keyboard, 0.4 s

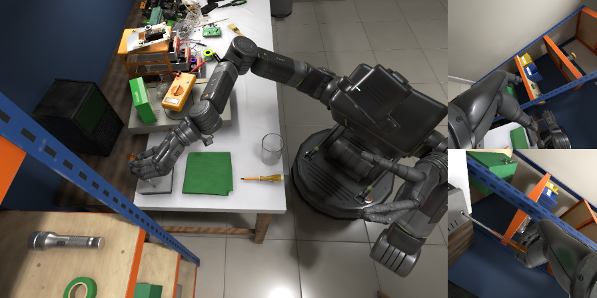R -273 582 307, -98 19 2, 0 10 -100, 15, tips 16 30 124, 21 59 125, 5 60 124, -13 59 121, -28 57 110. L 252 481 194, -98 -5 22, 22 -8 97, 96, tips 15 12 123, 21 -106 124, 4 -106 125, -13 -107 122, -28 -104 102. Camera 1530, -6 86 51, 100 7 0

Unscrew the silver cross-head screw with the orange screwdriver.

R> r1 s2 e10 x15 L> s1
